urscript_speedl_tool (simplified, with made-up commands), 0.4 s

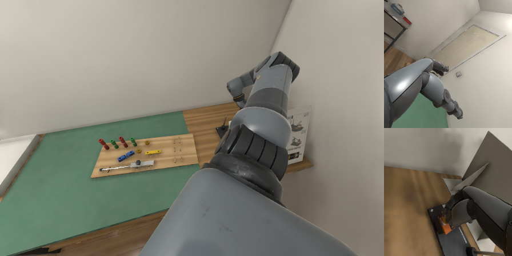R 329 562 601, 1 100 0, 80 -1 -61, 0, tips 27 49 118, 25 58 123, 6 60 124, -14 43 56. L -517 129 -71, -25 2 97, 96 -11 26, 96, tips 17 13 122, 29 -106 123, 6 -107 125, -18 -107 121. Base. Head -57 48. Camera 1477, 0 74 67, 100 0 0

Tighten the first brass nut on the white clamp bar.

right: speedl(in_tool([0.003, 0.007, -0.001, -0.01, 0.01, 0.01]), a=5)
right: rq_move(255)
right: set_thumb([-0.001, 0.003, -0.001])
right: set_index([0.000, -0.005, -0.001])
right: set_middle([0.000, -0.007, -0.002])
right: set_ring([0.000, 0.000, 0.000])
left: speedl(in_tool([0.000, 0.000, 0.000, 0.00, 0.00, 0.00]), a=5)
left: rq_move(0)
left: set_thumb([0.000, 0.000, 0.000])
left: set_index([0.000, 0.000, 0.000])
left: set_middle([0.000, 0.000, 0.000])
left: set_ring([0.000, 0.000, 0.000])
set_base([0.000, 0.000, 0.000])
set_head([0.00, 0.00])
